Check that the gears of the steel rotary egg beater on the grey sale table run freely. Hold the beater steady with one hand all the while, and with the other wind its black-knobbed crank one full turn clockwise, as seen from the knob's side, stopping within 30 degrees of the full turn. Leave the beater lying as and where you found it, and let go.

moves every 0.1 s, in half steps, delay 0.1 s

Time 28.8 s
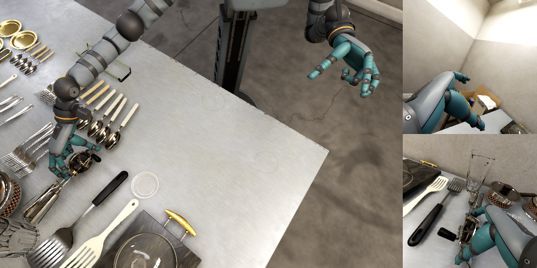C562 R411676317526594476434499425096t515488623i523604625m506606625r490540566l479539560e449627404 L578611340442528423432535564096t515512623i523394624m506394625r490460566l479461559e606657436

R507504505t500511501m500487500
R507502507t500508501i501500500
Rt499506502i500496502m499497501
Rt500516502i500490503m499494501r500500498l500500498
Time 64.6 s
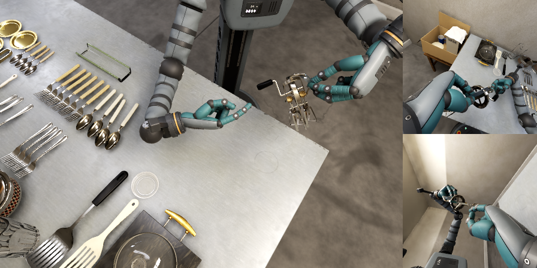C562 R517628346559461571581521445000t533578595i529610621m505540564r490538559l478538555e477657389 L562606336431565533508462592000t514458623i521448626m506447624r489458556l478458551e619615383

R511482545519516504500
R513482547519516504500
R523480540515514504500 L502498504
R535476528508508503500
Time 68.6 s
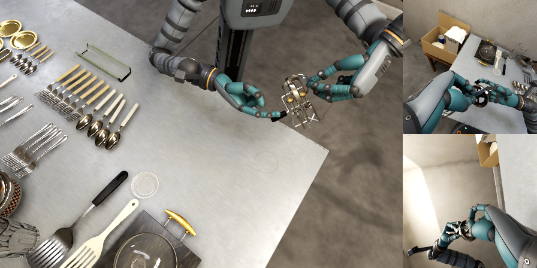C562 R540614339584446496531555423000t532578594i529610621m505540564r490538559l478538554e466663410 L562606336431565533508462592000t516458624i525447626m505447624r489458556l478458551e619615383

R506508501502494500500i500499500 Lt503475488i495514494
R508510501502494502500
R510512503499494506500i500501499 Li495516493m499511494
R511516507497494510500i500501500 Li496517492m498511494
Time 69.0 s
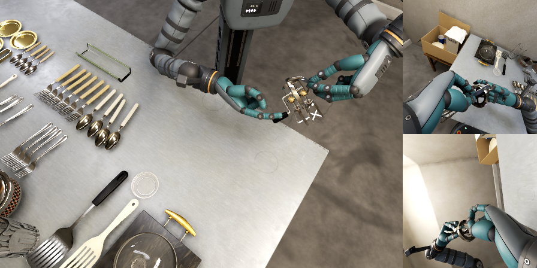C562 R541616338585447499534556424000t532578594i529609621m505540564r490538559l478538554e466663410 L562606336431565533508462592000t516458623i523446626m507448624r489458556l478458551e619615383

R509518511497492512500
R510520513494490517500 Li497519491
R508520517492488519500 Li499521490m500507497
R504518520492484517500
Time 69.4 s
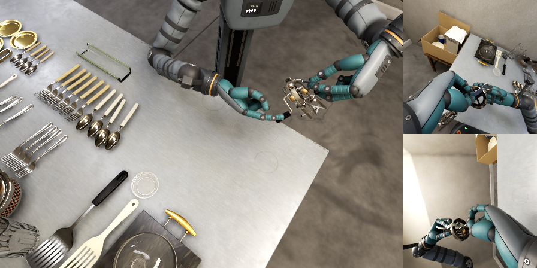C562 R544621341590457506533557425000t532578594i529610622m505540564r490538559l478538554e465662408 L562606336431565533508462592000t516458624i523446626m504449623r489458556l478458551e619615383

R501516522492482515500 Lt502474487i496515493m501506497
R497514525489482511500
R493510525489482507500 Lm500510494
R491510525491480505500
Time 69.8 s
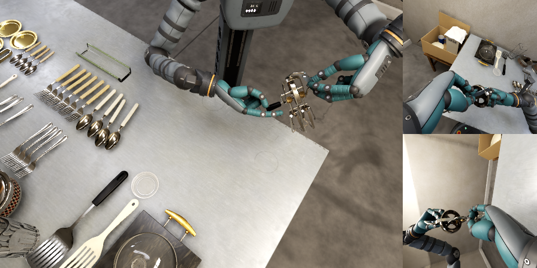C562 R543625346592467521537555425000t532578594i529610621m505540564r490538559l478538554e463660407 L562606336431565533508462592000t515458624i523448625m506447625r489458556l478458551e619615383

R487506524490478503500 Lt503475488i497515493m498512493
R484504522490478499500
R482500522491478495500
R482496522493478491500 Li496513494m502508496
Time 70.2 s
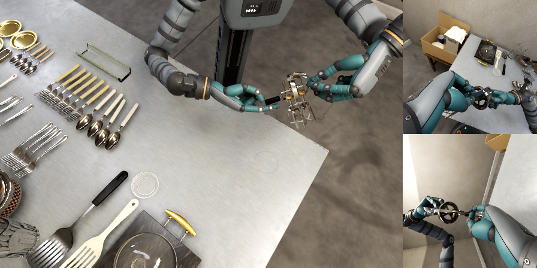C562 R540626351587470538549550429000t532578594i529610621m505540564r490538559l478538554e463660407 L562606336431565533508462592000t513458623i525448625m502447624r489458556l478458551e619615383

R482494518495482489500i500499500
R485496514497486490500
R489496511497488492500 Lt505476488i496514494m501511494
R491494507499492492500 Lm500513493
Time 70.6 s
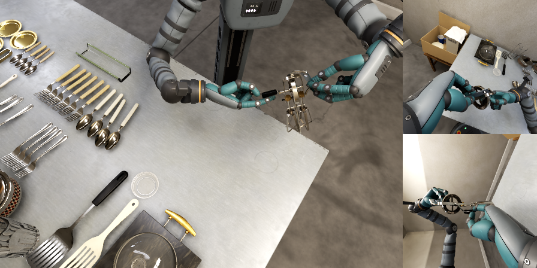C562 R536625355579465550561544434000t532578594i529610621m505540564r490538559l478538554e464661406 L562606336431565533508462592000t513457623i524448625m505445625r489458556l478458551e619615383

R495496505
R498500504500498498500
hold
Lt506476488i496512494m502511494
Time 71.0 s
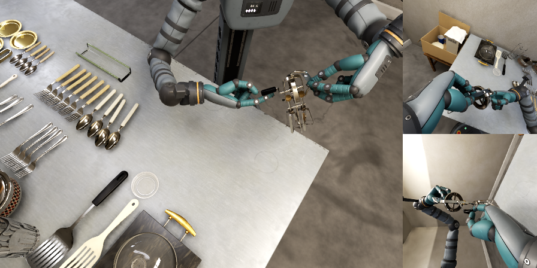C562 R534625356576462553565541436000t532578594i529610621m505540564r490538559l478538554e465661406 L562606336431565533508462592000t513457623i525449625m503446625r489458556l478458551e619615383

R502498502
R502498504498502502500
R501496508496504504500 Lm500513493
R497494512 Lm499514492
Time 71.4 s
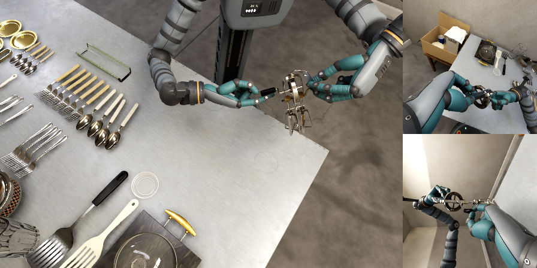C562 R535625356577464553564541435000t532578594i529610621m505540564r490538559l478538554e465661406 L562606336431565533508462592000t514457623i526448625m506445625r489458556l478458551e619615383

R495492513496500500500
R491490511496498496500
R489488509497496492500
R487484506499496490500
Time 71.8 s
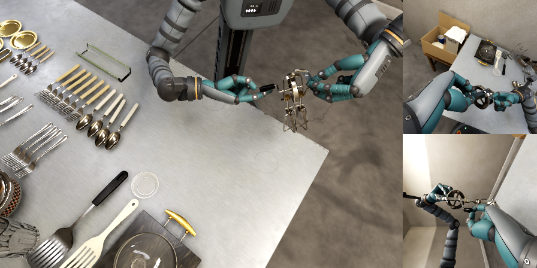C562 R533623358576464554564539434000t532578594i529610621m505540564r490538559l478538554e464661407 L562606336431565533508462592000t514457623i526449625m505446625r489458556l478458551e619615383

R486482502501496488500 Lt506476489i495513495m500513493
R486482498504494481500
R483484492507492475500
R484484486509490473500
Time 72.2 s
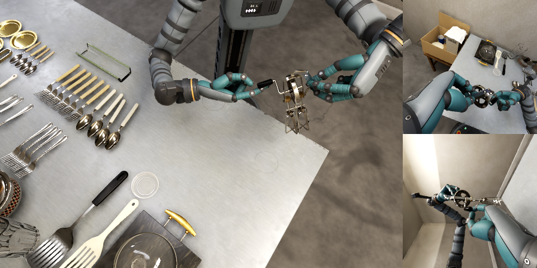C562 R529619357569454556571532438000t532578594i529610621m505540564r490538559l478538554e466662407 L562606336431565533508462592000t514458623i527449625m504446625r489458556l478458551e619615383

R486482482509492475500 Lt507475487
R490484483510498479500
R495484489510504483500
R499488494509504489500i500501500
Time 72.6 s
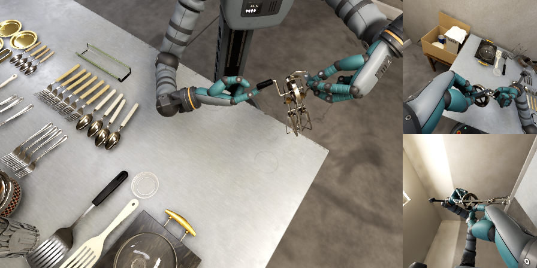C562 R526615353557439554579523442000t532578594i529610621m505540564r490538559l478538554e472664404 L562606336431565533508462592000t514458623i527449625m504447625r489458556l478458551e619615383

R502492498507504493500 Lt507475488i493513493
R500494498
R500496502502502500500
R500498502i501499501 Li497517492m501511494
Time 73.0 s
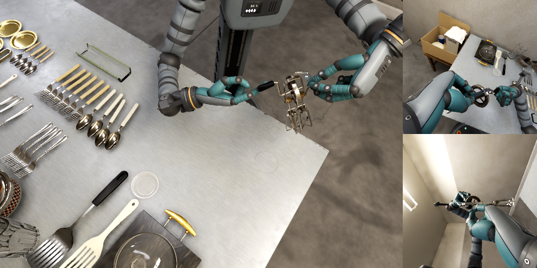C562 R526613352556434550578522441000t532578594i528611621m505540564r490538559l478538554e473665405 L562606336431565533508462592000t513458623i521448625m504447624r489458556l478458551e619615383

hold
Ri501500500
Li493514493
R500500504498500500500i500500499 Li493511495
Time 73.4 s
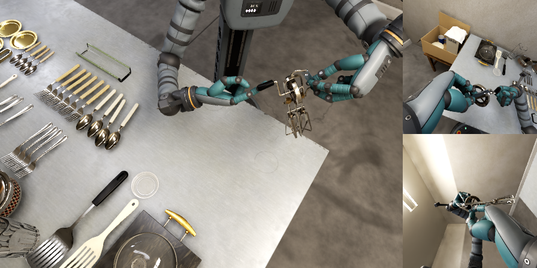C562 R526613352556433549578522441000t532578594i529610622m505540564r490538559l478538554e473665406 L562606336431565533508462592000t514459623i527450625m504447624r489458556l478458551e619615383

R499502506494500503500 Li493512494
R497504506493502505500 Li495515493
R495506507491502505500
R493508509489500507500 Li498518491
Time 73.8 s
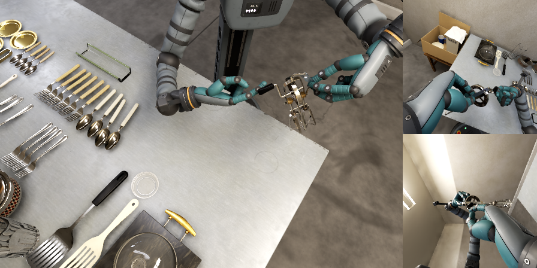C562 R525614353558438552577521439000t532578594i529610621m505540564r490538559l478538554e472665405 L562606336431565533508462592000t514458623i518448625m504448624r489458556l478458551e619615383

R480512504489500507500 Li501520490
R468520500493500507500 Le508496503
R461526496501502506500 L500498504498498500500t504474488i497517492e513496507
R463526494513506505500 L503498506498496500500e515494506
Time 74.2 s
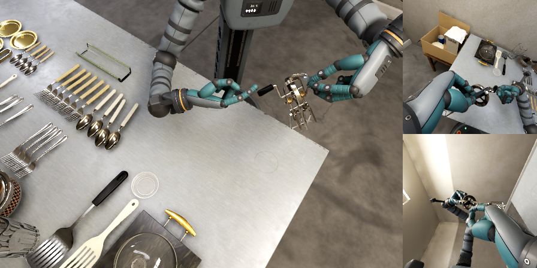C562 R520618352561443555576522438000t532578594i529610621m505540564r490538559l478538554e470663405 L562606336431565533508462592000t516459624i522449625m504448624r489458556l478458551e619615384

R479518494521510504500 L503498506498494502500e511498505
R497506494525514503500 L503500506498492502500i495515493
R505502495527514503500 L503500508500490502500
R505502495529512503500 L503498508498490502500
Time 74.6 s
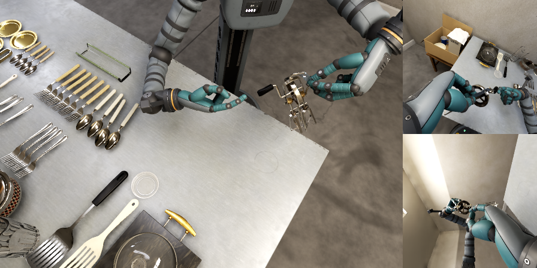C562 R516621350567437540569534437000t532578594i529610621m505540564r490538559l478538554e466663411 L562606336429565528504463593000t515459624i525449625m504448624r489458556l478458551e623615385

R505502491527510503500 L503498508498488502500
R505502487527508505500 L503500506498486502500
R504502481527506507500 L502502502498486502500
R501502476527506507500 L502502500496484502500
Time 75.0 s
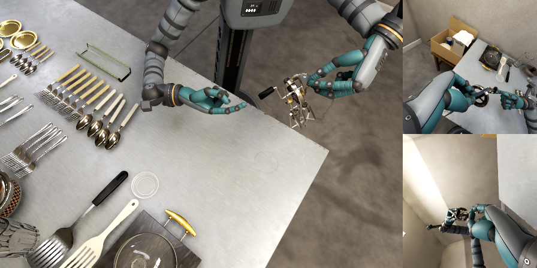C562 R517622346572433519563552442000t532578594i529610621m505540564r490538559l478538554e461662416 L562607337425564519494465593000t515459624i524449625m504448624r489458556l478458551e625617387

R503502470525508507500 L501502494496482502500
R502502466523506509500 L501502490496482502500
R502502462523504511500 L500504486496482502500
R503502457525504511500 L498504482496482502500
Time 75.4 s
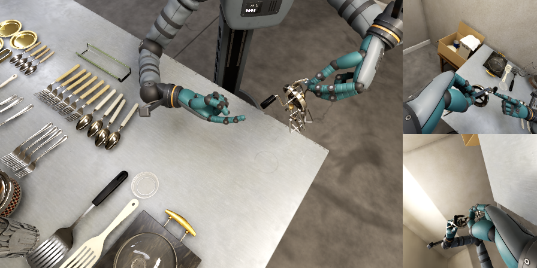C562 R517623337577436503556566450000t532578594i529610621m505540564r490538559l478538554e456657413 L562608334422563507481467593000t515459624i524449625m504448624r489458556l478458551e626619388

R505502453525506511500 L498504480498480502500
R504502449524506513500 L497504478496480504500
R502502447522504514500 L499506474496480504500t504474488i495516492m501509495
R504502445522504514500 L499506472496480502500
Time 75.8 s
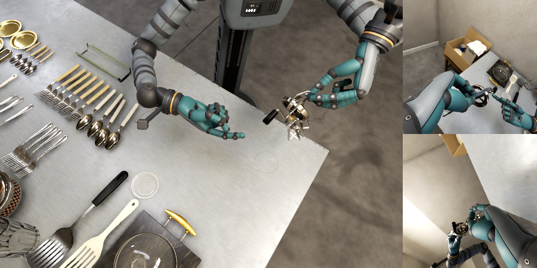C562 R518624326582443490549578461000t532578594i529610621m505540564r490538559l478538554e454652406 L561609328421561495470468590000t515459624i524449625m504448624r489458556l478458551e625620387

R506502445522504516500 L497506470496478502500
R506502445520506518500 L497506470496478502500
R506502445520506518500 L496506468496480504500
R510500447520506518500 L494506468496480504500
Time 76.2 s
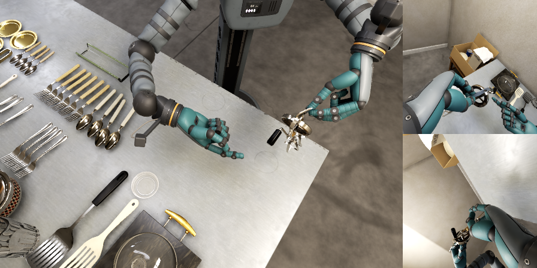C562 R519625312587456479538588473000t532578594i529610621m505540564r490538559l478538554e455644395 L560610320422559481456470585000t515459624i522448625m506448624r489458556l478458551e622621386

R514498450518506518500 L494506468496480502500
R515496456516506518500 L496506466496482502500
R517492460516506516500 L496506468496482502500
R520490465514506516500 L494506468496482502500
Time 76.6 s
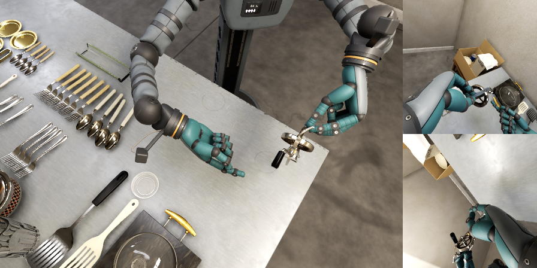C562 R522626299591473469524596486000t532578594i529610621m505540564r490538559l478538554e461634382 L558613310425557467443471577000t515459624i522448625m506448624r489458556l478458551e617621384

R521490471514506518500 L495504470496482502500
R520490478514508518500 L495504472496484502500
R520488484512510517500 L497506474496486502500
R521488488512510517500 L497504476496488502500t503474488i497517492
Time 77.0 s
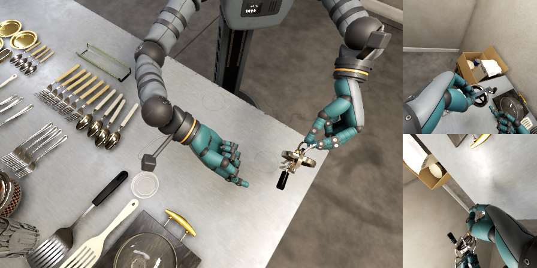C562 R526624293592487463511599494000t532578594i529610621m505540564r490538559l478538554e465628376 L557614304428555457436471571000t515459624i522448625m506448624r489458556l478458551e613621382

R521488492512510517500 L497504478498488502500
R520488498512512519500 L496502482498490502500
R519488506512516519500 L496502486498492500500
R519488512510516515500 L499500488498494500500
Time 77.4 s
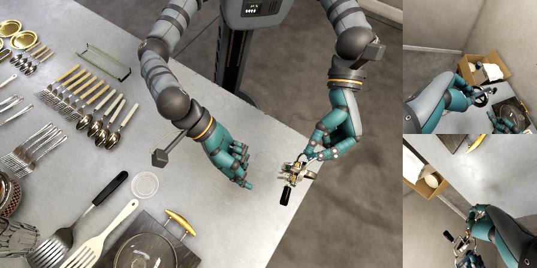C562 R529623291589504454498600504000t532578594i529610621m505540564r490538559l478538554e470621372 L556615298431554451430471566000t515459624i523448625m506448624r489458556l478458551e609621381

R516490512507512511500 L501500492498494502500
R511494509507508509500
R507496507 L500500502
R505498505500502502500
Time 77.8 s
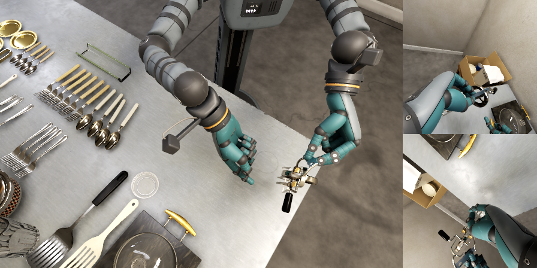C562 R532622292584514448490599510000t532578594i529610621m505540564r490538559l478538554e471617371 L556615296433553448428471564000t515459624i523448625m506448624r489458556l478458551e607620380

hold
hold
hold
hold
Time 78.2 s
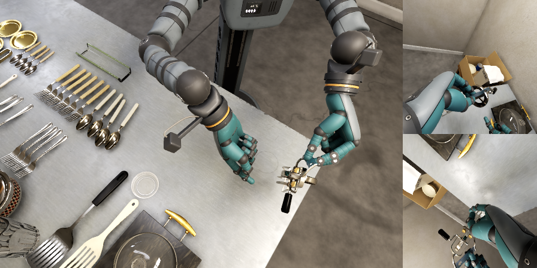C562 R532622292584514447489599510000t532578594i529610621m505540564r490538559l478538554e471617371 L556616296433553448428471564000t515459624i523448625m506448624r489458556l478458551e607620380

L504496504
hold
hold
hold
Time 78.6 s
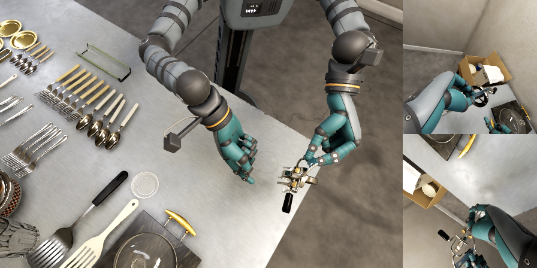C562 R532622292584514447489599510000t532578594i529610621m505540564r490538559l478538554e471617371 L556615296433553448428471564000t515459624i523448625m506448624r489458556l478458551e607620380

Rt500498503i499500501m500500501 L502498504
Rt499485516i497499502m500499513r500499502l501499501
Rt495462529i495497503m500510541r500498526l502495514
Rt488425527i493496502m499541556r497526558l500507541
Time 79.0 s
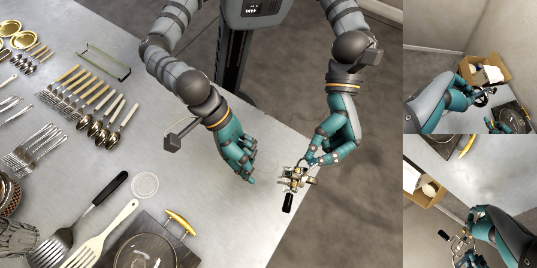C562 R532622292584514447489599510000t532570604i527610622m505538572r490537561l478537555e471617371 L556615296433553448428471564000t515459624i523448625m506448624r489458556l478458551e607620380

Rt487434516i495496502m499564546r497555559l494541552 L502498504
Rt488454503m499555521r498563535l493571531
Rt493476496m499529503l496556508
Rt496486497m500511499r501515499l498526495
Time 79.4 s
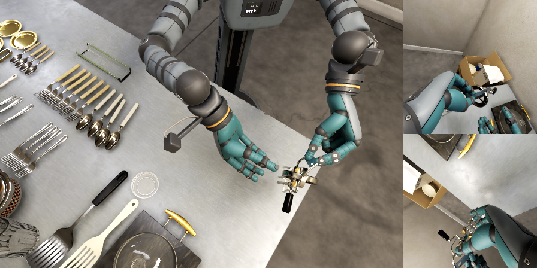C562 R532622292584514447489599510092t517496625i521605624m504602626r488595624l473595607e471617371 L556615296433553448428471564000t515459624i523448625m506448624r489458556l478458551e607620380

Rr500512498l500508496
Rl499506497
Rt500495498i501510495m500504499r499505499
Rt500486494i501510496l496507496
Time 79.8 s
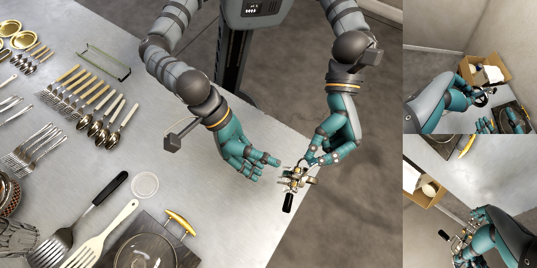C562 R532622292584514447489599510096t515488623i521606624m504606626r488606622l472604603e471617371 L556615296433553448428471564000t515459624i523448625m506448624r489458556l478458551e607620380

Rt501484493i501511495l497504498
Ri501507496l497504498
Rl498504497
hold
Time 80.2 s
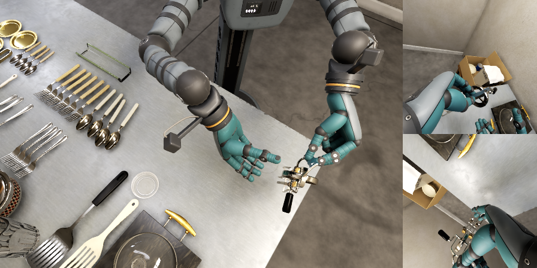C562 R532622292584514447489599510096t516473617i523617619m504609625r487605622l469609599e471617371 L556615296433553448428471564000t515459624i523448625m506448624r489458556l478458551e607620380

Ri500504498l499504497
Rl499504497
Ri500503498
Rl499503497
Rl499503497
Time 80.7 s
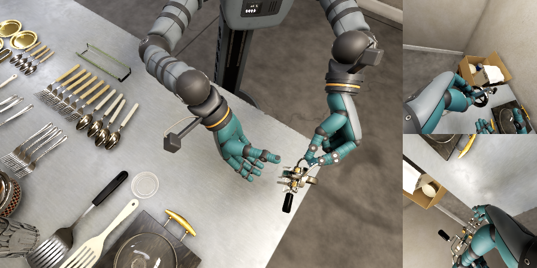C562 R532622292584514447489599510096t517473617i523620618m504609625r487605622l467613596e471617371 L556615296433553448428471564000t515459624i523448625m506448624r489458556l478458551e607620380

Rl499503497
hold
R506500501 Lt502474487i497516492
R520500498502496496500l499503497
R538500496501494494500
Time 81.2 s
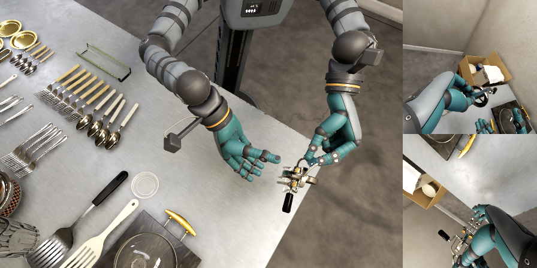C562 R532622292584514447490599510096t517473617i523620617m504609625r487605622l467614595e471617371 L556615296433553448428471564000t514459624i522448625m506448624r489458556l478458551e607620380

R551500490501494494500l499503497 Li498518491
R557498487501494494500
R551496490501496494500
R540496493l499503497 Li496513494
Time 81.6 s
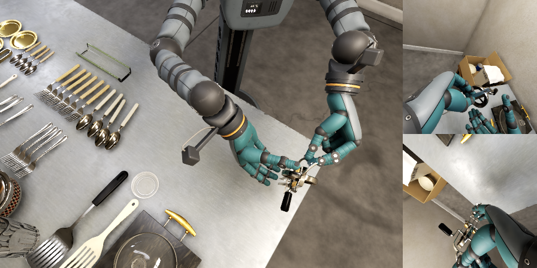C562 R544622289587510452495599511096t517473617i523620617m504609625r487605622l467615595e482616367 L556615296433553448428471564000t514458624i524449625m507447624r489458556l478458551e607620380

R530496495500498498500 Li496511495
R524496495l499503497
R514498498498496496500l499503497 Lt504475488i497515493
R508498501495494495500r500500499l499503497
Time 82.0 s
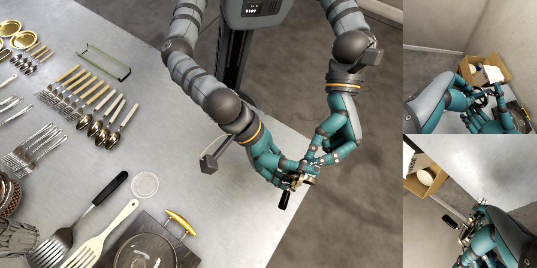C562 R550621287588509453496599512096t517473617i523620617m504609625r487605622l466615594e486614365 L556615296433553448428471564000t514458623i524448625m507447624r489458556l478458551e607620380

R504498502497494494500r500501499 Li495512495
R504500504498494496500r501501499 Li494507497
R506500503498494496500 Lt505474487i494509496m498511494
R504500504497496494500m499501501r500499500 Lt505475488i495513494
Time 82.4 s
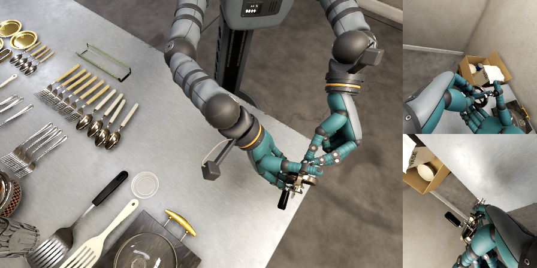C562 R551621286590505457499600509096t517473617i523620617m504610625r488606621l466616593e488615365 L556615296433553448428472564000t513458623i525449625m507446624r489458556l478458551e607620380

R502498504
Rr499498501 Lt507475488i496515493m501509496
R500496504500500500500m500499501r499498502
Rm501498500r499496503
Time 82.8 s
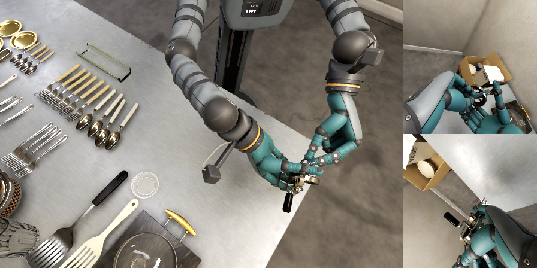C562 R552621286591502459501600508096t517473617i523620617m503611625r488606621l466617593e488615365 L556615296433553448428472564000t512458623i523449625m504447624r489458556l478458551e607620380

Rm502497499 Li495513494m500510495
Rm502498499
Rm502499498r500497500
R501498506498502498500m501500499r500500499
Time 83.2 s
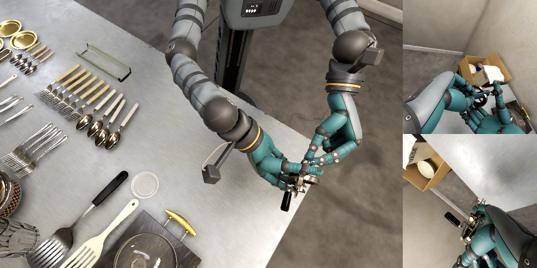C562 R551621286591502459501600508096t516473616i523620617m504609625r487605623l466617593e488615365 L556615296433553448428472564000t513458623i524449625m505447624r489458556l478458551e607620380

R501500506498504496500m500501500r499504497 Lt508474487i496514493
R499500506497506494500m499502501r499504497
R499500508497508494500m499499502r498503497
R497502508495508495500m498498502r499500499 Li493509495
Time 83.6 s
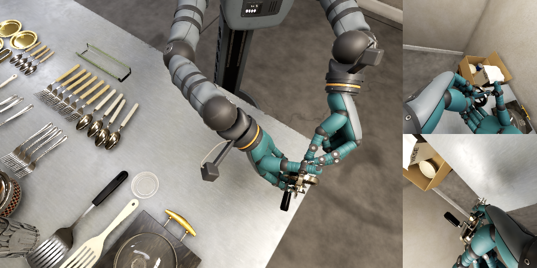C562 R551621286590500457504600506096t516473616i523620617m505610624r487608620l466617593e486617366 L556615296433553448428472564000t513459623i527451625m505447624r489458556l478458551e607620380

R499502508495508495500m498498502r500498502
Rr501497502 Lt508474487i494512494
R500498504500502498500r501497502l500501499 Li495516493
Rm501499499
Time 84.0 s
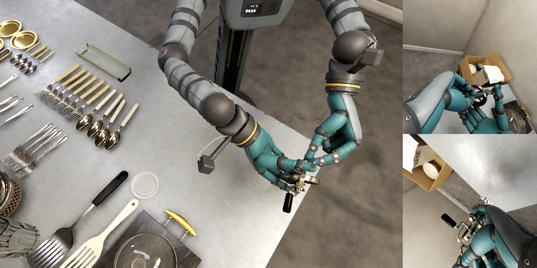C562 R551621287588496452507600504096t516473616i523620617m503609626r487607621l466617593e483621367 L556615296433553448428472564000t513458623i524449625m505447624r489458556l478458551e607620380

Rm502501498 Lt508474487i493513494
Rt503500500m502503497r500498500
Rt499510505m501501499r500500501
Rt498519507 Lt510474487i496515492
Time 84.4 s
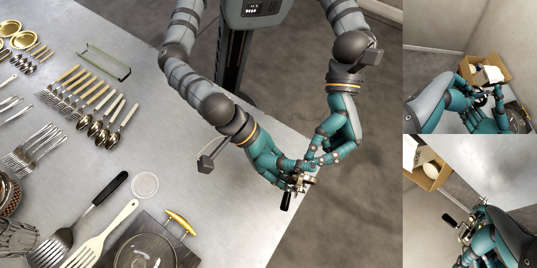C562 R550621287587495452508600504096t517473616i523620617m504610624r488606621l466617593e483621367 L556615296433553448428472564000t513458623i523449625m505447624r489458556l478458551e607620380

Rt496516505m500490501r499493501
Rt496512503m500486502r499490502
Rt493507500 Lt509473487i494513494
R503498506t490507500m501491501
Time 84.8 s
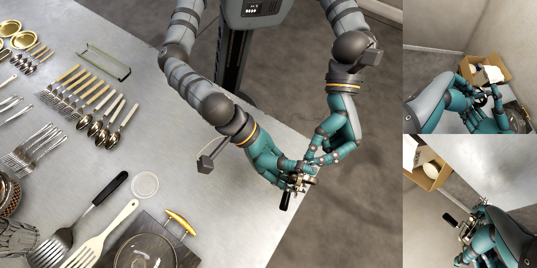C562 R550621287587495452508600504096t516484621i523620617m504607624r488604622l466617593e483621367 L556615296433553448428472564000t514459624i526451624m505447624r489458556l478458551e607620380

Rt491508501r499495501 Li495514493
Rt493509502 Li500518491
Rt495508502 Li498517492
Li494512494
